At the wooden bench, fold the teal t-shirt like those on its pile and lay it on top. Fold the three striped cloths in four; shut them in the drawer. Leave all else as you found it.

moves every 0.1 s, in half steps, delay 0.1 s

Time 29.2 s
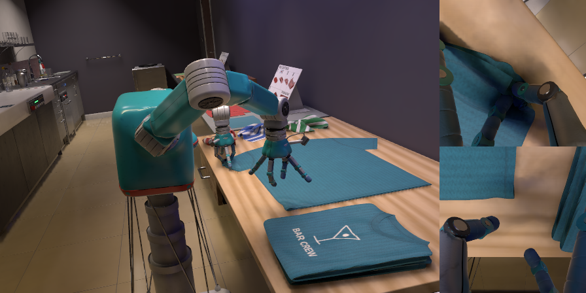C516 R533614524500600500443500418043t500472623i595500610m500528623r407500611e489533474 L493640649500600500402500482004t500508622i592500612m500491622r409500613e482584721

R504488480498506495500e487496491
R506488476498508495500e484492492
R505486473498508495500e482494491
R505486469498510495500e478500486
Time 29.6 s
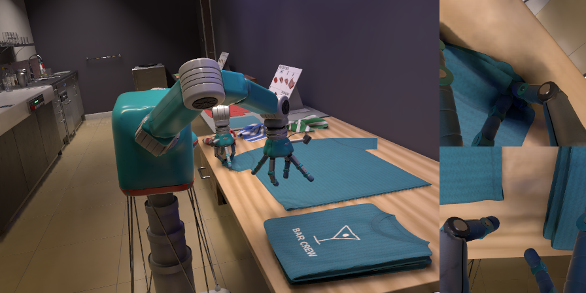C516 R534612519503600499439501421043t500472623i595500610m500528623r407500611e487532472 L493640649500600500402500482004t500508622i592500612m500491622r409500613e482584721

R504484466498510495500e476502485
R503484463498512495500e475502482
R503484461498512495500e475504482
R503488461500514496500e475508480
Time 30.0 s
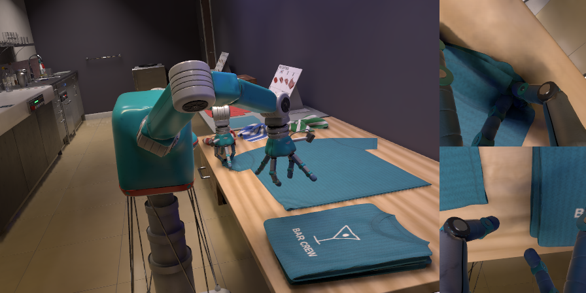C516 R535609513507600498433503426043t500472623i595500610m500528623r407500611e481533468 L493640649500600500402500482004t500508622i592500612m500491622r409500613e482584721

R501490464502514496500e475514478
R500492466502512496500e475518478
R498496470504512497500e475518478
R500498475506512497500e480524478
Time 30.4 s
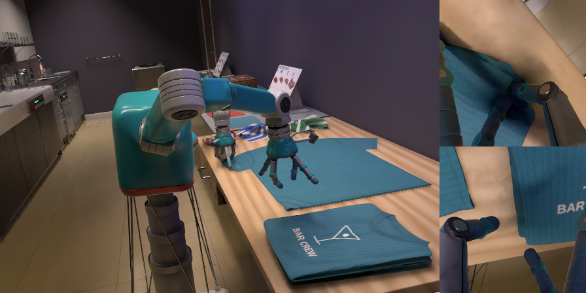C516 R536608504510600499426506433043t500472623i595500610m500528623r407500611e476536463 L493640649500600500402500482004t500508622i592500612m500491622r409500613e482584721

R500502479505510498500e484528478
R499508484507508499500e491534479
R500510491507508499500e494536481
R500512500508504502500
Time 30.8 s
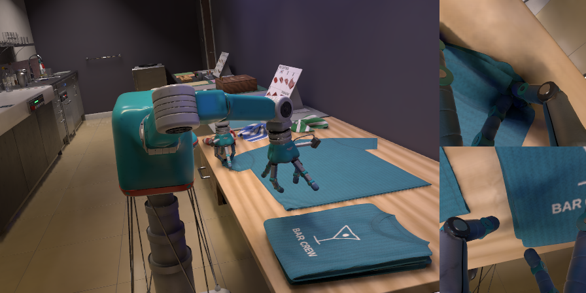C516 R536609501511599504421511439043t500472623i595500610m500528623r407500611e472542458 L493640649500600500402500482004t500508622i592500612m500491622r409500613e482584721

R500514509508502502500e507536488
R501518514507500504500e513538489
R505516521507498504500e520538492
R506516528507496504500e526536498
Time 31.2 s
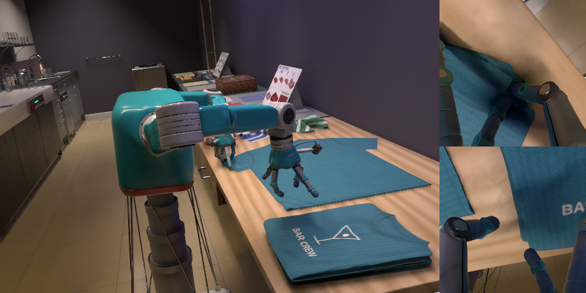C516 R536613503508599509421512440043t500472623i595500610m500528623r407500611e473550455 L493640649500600500402500482004t500508622i592500612m500491622r409500613e482584721

R506516532507494504500e529532502
R505512537504492505500e534528504
R506510540503490504500e538524509
R505510541501488503500e539520512
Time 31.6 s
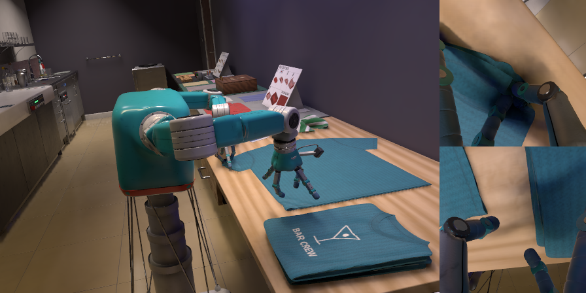C516 R538617511505599513423512437043t500472623i595500610m500528623r407500611e480557455 L493640649500600500402500482004t500508622i592500612m500491622r409500613e482584721

R504508540498488504500e540512514
R506504540498488504500e541506517
R505500539496488503500e540504519
R502500535495486502500e539504521
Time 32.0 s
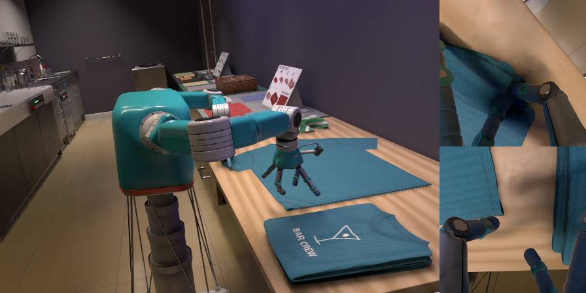C516 R539619520501599512429509430043t500472623i595500610m500528623r407500611e489560459 L493640649500600500402500482004t500508622i592500612m500491622r409500613e482584721

R503498533496488500500e534498520
R503498529496488500500e529496518
R500496525493490501500e530494520
R501496523493490501500e526490518
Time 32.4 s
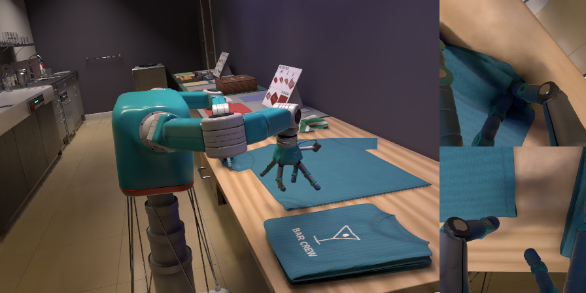C516 R540619526499600509436506424043t500472623i595500610m500528623r407500611e496560463 L493640649500600500402500482004t500508622i592500612m500491622r409500613e482584721

R501494519494492499500e524492519
R501494514494492499500e518490514
R501494512494494499500e516492513
R500496509496496498500e511492510
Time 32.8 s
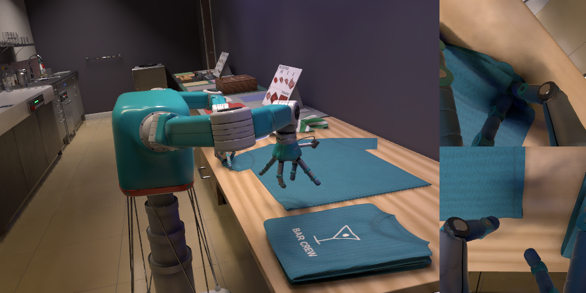C516 R540618530499600502441501419043t500472623i595500610m500528623r407500611e501558467 L493640649500600500402500482004t500508622i592500612m500491622r409500613e482584721

R499496506496496498500e509494509
Re504496505
R499498502
hold
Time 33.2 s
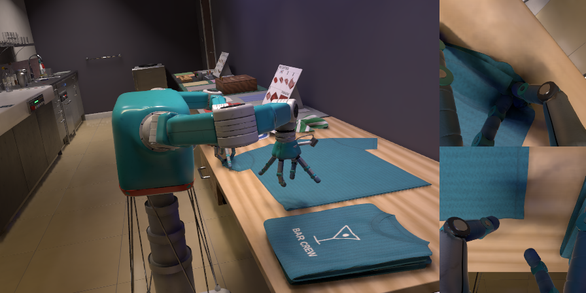C516 R540618531500600500443500418043t500472623i595500610m500528623r407500611e503557469 L493640649500600500402500482004t500508622i592500612m500491622r409500613e482584721

hold
hold
R501506503
R502518505
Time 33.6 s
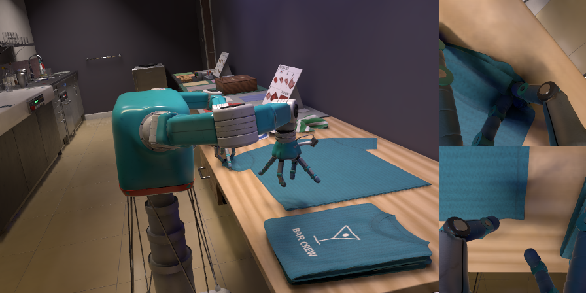C516 R541618531500600500443500418043t500472623i595500610m500528623r407500611e503557469 L493640649500600500402500482004t500508622i592500612m500491622r409500613e482584721

R503534508
R503544508
R501546507
R500548504
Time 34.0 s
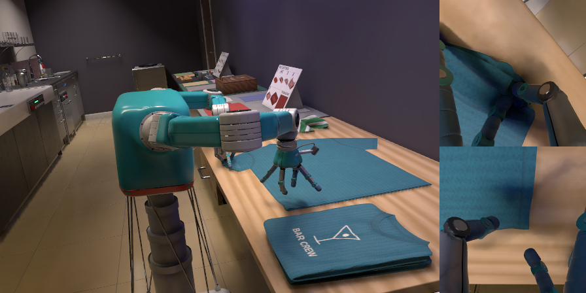C516 R541626533500600500443500418043t500472623i595500610m500528623r407500611e506560470 L493640649500600500402500482004t500508622i592500612m500491622r409500613e482584721

R501548503
R499546502
R498532499
R498518499
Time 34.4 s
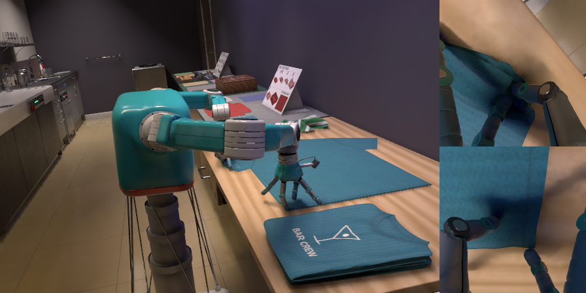C516 R542637534500600500443500418043t500472623i595500610m500528623r407500611e508566471 L493640649500600500402500482004t500508622i592500612m500491622r409500613e482584721

R498508499
hold
hold
R498506499m500501500
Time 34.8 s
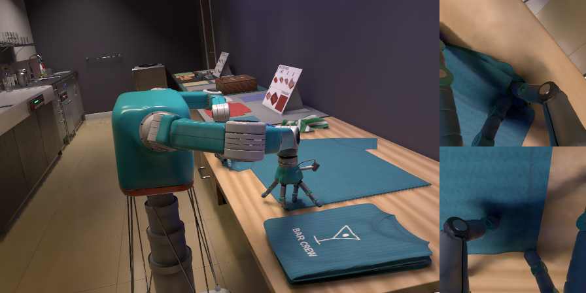C516 R542638534500600500443500418043t500471623i595500610m500528623r407500611e508567471 L493640649500600500402500482004t500508622i592500612m500491622r409500613e482584721

R498508499
R498508499m500501501
hold
Rt500499501
